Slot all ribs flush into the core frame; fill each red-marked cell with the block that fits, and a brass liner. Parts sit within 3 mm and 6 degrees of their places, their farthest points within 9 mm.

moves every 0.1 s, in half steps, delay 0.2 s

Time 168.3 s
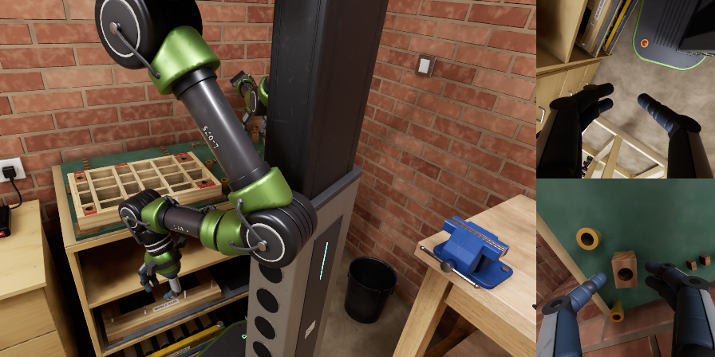C529 R494649628500600499402500479048t500467645i512532647m488532647e504586543 L443668404482598510584521450033t500525645i512476646m488476646e510585366

R500500496t500505500i500494500m500494500
Rt500505500i500494500m500494500
Rt500505500i500494500m500494500
Rt500505500i500494500m500494500
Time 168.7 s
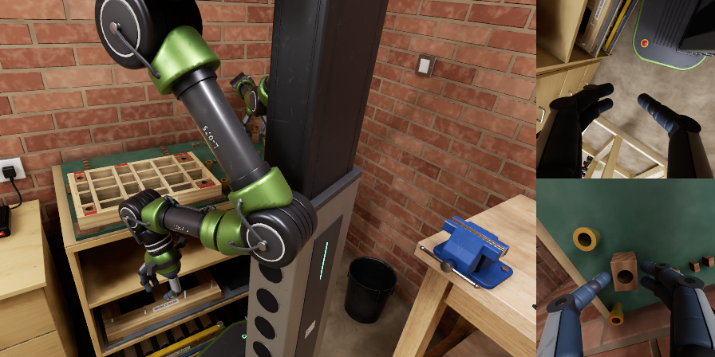C529 R494650628500600499402500479035t500473645i512525647m488525647e504586543 L443668404482598510584521450033t500525645i512476646m488476646e510585366

Rt500505500i500494500m500494500
Rt500502499i500497499m500497499
Rt500509497i500493497m500493497
Rt500515495i500489496m500489496
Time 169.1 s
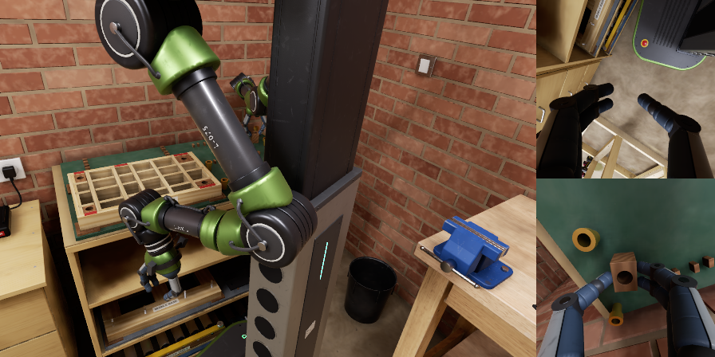C529 R494650628500600499402500479028t500476645i512521646m488521647e504586543 L443668404482598510584521450033t500525645i512476646m488476646e510585366

Rt500517494i500488496m500488496
R502494498i500488496m500488496
R502482498m500487496
R500464496
R495436490502498500500i500487496
R488410477502494500500
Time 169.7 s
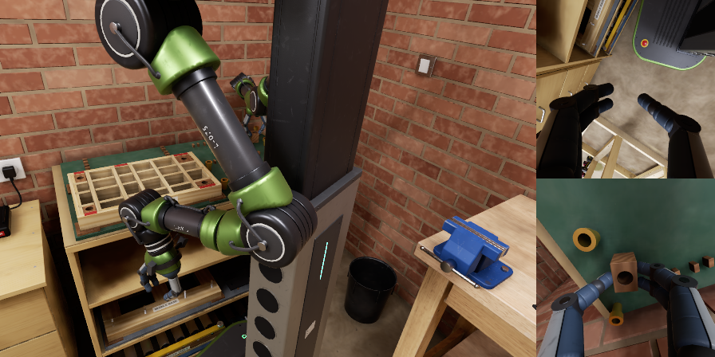C529 R494648628500600499402500479027t500477645i512521646m488521647e504586543 L443668404482598510584521450033t500525645i512476646m488476646e510585366

R471400446500486500500
R452408412500476500500
R436436381500464500500
R426462364498454500500
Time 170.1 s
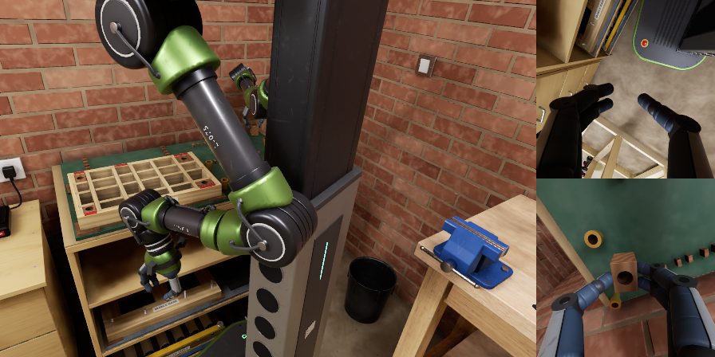C529 R491634622500600500404500473027t500477645i512521646m488521647e504590537 L443668404482598510584521450033t500525645i512476646m488476646e510585366

R422482354498446500500
R419492352498444500500
R421496352498442500500
R421498352498442502500
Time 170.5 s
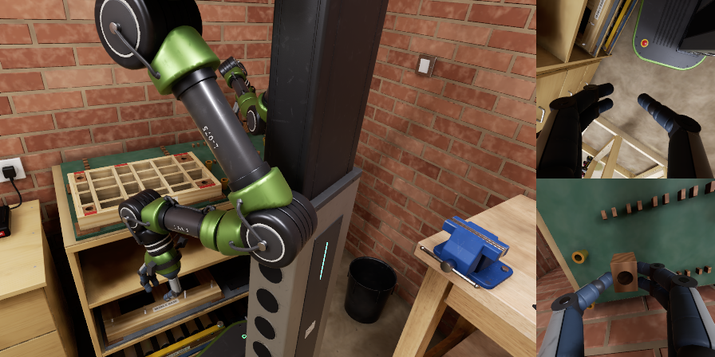C529 R480629603500600500412500452027t500477645i512521646m488521647e504600519 L443668404482598510584521450033t500525645i512476646m488476646e510585366

R421500352498442502500
R419500352498442502500
R419500352498442500500
R420500354498442500500
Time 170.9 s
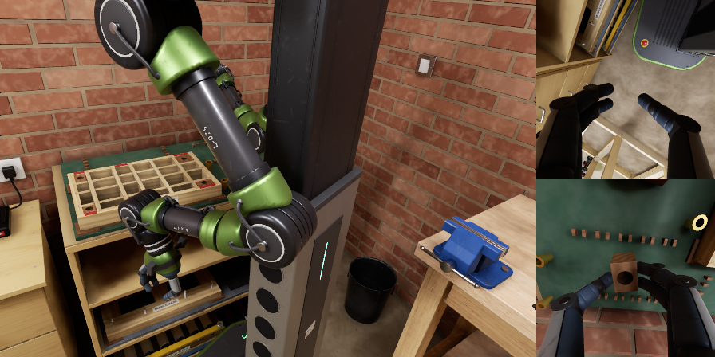C529 R465629577500600500435500424027t500477645i512521646m488521647e507606503 L443668404482598510584521450033t500525645i512476646m488476646e510585366

R420500354498442500500
R420500354498442502500
R420500354498442502500
R420500354498442502500
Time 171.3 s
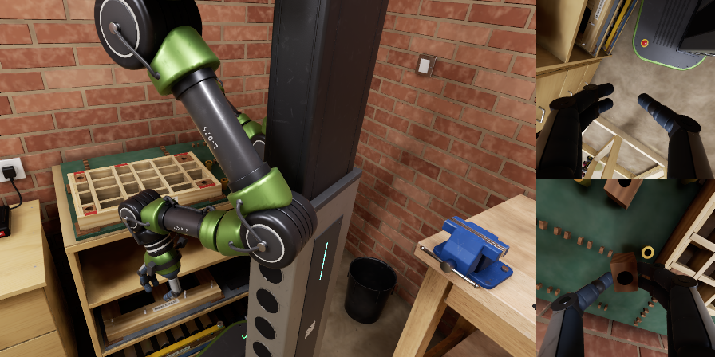C529 R454629556500600500459500409027t500477645i512521646m488521647e511608493 L443668404482598510584521450033t500525645i512476646m488476646e510585366

R420500354498442500500
R418500354498442500500
R418500354498442500500
R417500352496442500500
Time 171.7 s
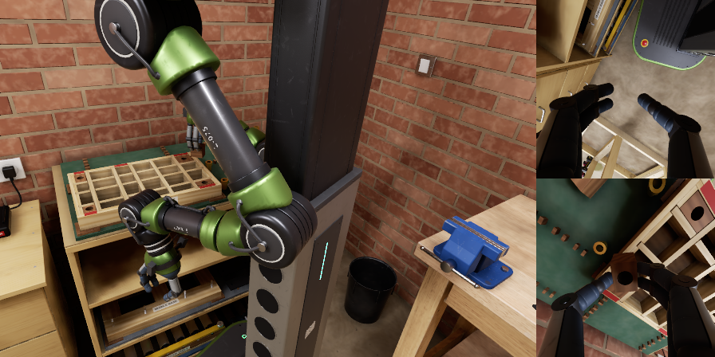C529 R439629530501600500494500400027t500477645i512521646m488521647e512609488 L443668404482598510584521450033t500525645i512476646m488476646e510585366

R417500352496442500500
R417500352496442502500
R418500354498444502500
R418502354498450502500
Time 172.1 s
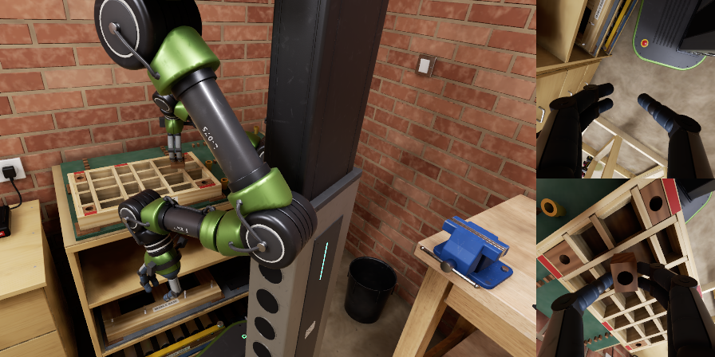C529 R426629507501600499526499404027t500477645i512521646m488521647e509608485 L443668404482598510584521450033t500525645i512476646m488476646e510585366

R420506360498460500500
R427512370498472500500
R444526400498484500500
R462534433
